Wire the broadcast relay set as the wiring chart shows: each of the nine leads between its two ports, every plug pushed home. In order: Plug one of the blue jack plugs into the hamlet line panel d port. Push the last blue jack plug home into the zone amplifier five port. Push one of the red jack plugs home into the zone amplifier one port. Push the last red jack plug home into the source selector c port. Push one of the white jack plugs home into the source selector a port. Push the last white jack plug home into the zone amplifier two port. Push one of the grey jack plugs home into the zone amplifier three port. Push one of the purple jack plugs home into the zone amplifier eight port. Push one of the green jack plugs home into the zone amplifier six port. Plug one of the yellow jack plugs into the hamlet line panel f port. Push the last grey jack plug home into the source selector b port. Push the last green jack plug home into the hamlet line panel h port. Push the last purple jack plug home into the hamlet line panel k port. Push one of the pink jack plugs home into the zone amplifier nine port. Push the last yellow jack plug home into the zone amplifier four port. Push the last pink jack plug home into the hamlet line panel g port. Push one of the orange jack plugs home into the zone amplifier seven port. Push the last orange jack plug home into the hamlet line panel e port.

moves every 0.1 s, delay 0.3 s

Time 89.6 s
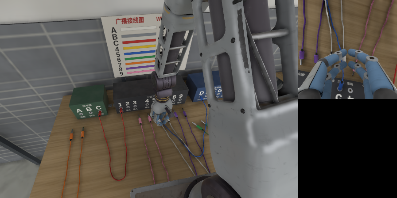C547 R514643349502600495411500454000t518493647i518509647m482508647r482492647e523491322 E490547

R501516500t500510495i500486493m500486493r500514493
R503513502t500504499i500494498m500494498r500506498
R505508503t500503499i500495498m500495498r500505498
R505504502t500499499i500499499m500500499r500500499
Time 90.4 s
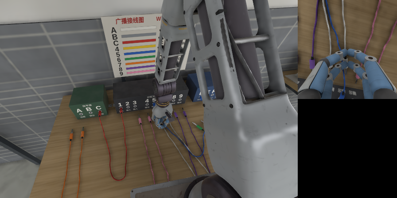C547 R516652349503600495411500454000t518494647i518507647m482507647r482493647e522497329 E490547

R503500501r500496500
Rt500501500i500501500m500501500r500499500
Rt500501500
hold
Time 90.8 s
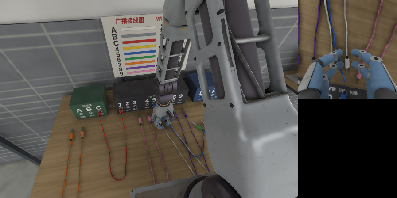C547 R517652350503600495411500454022t518481647i518518647m482518647r482482646e523498329 E490547

hold
R499504501
R499509502
R499513502
R500512500
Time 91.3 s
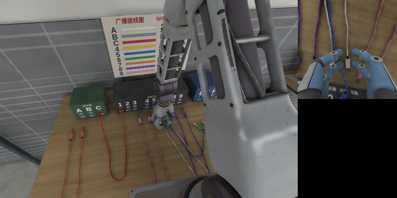C547 R517652350503600495411500454021t518482646i518519647m482519647r482481646e523498329 E490547

R500508500
Rt500501500i500498500m500499501r500501501
Rt500505500i500494500m500497501r500503501
hold
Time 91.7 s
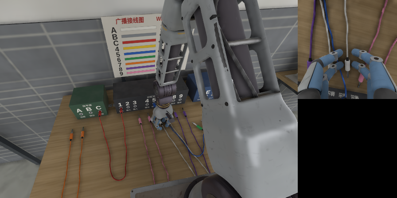C547 R517656351503600495411500454021t518482646i518519647m482519646r482482646e522501332 E490547

Rt500505500i500494500m500496501r500504501
Rt500505500i500494500m500496500r500505500
R500505499t500505500i500494500m500495500
Rt500505500i500494500m500495500r500505500
